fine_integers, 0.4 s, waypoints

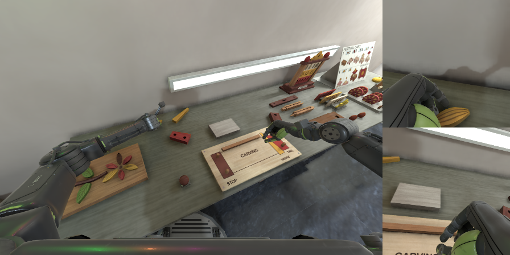R 438 -337 865, -2 38 -93, 100 4 -1, 0, tips 15 38 124, 16 56 126, 7 43 74, -10 40 66, -21 39 60. L 639 208 759, 43 -26 -87, -56 -83 -3, 23, tips 15 -21 125, 15 -73 126, 6 -44 75, -10 -40 66, -22 -39 60. Base. Head 0 49. Camera 100 -1 1328, 66 0 -75, 0 -100 0
43843,-33677,86539,-19615,-20433,-3785,0,1488,3796,12401,1616,5597,12551,650,4324,7406,-980,3999,6638,-2087,3896,5999,63928,20829,75860,27926,-8643,7542,2253,1477,-2074,12453,1488,-7293,12558,633,-4361,7473,-984,-4014,6588,-2152,-3929,5978,0,0,0,0,8506

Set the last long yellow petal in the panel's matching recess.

43851,-33683,86531,-19623,-20440,-3785,0,1470,3753,12460,1553,5564,12606,650,4320,7496,-986,3990,6667,-2062,3897,6008,63921,20832,75880,27933,-8640,7538,1179,1477,-2774,12453,1491,-6573,12564,625,-4349,7511,-985,-4019,6580,-2158,-3933,6010,1,-10,0,1,8493
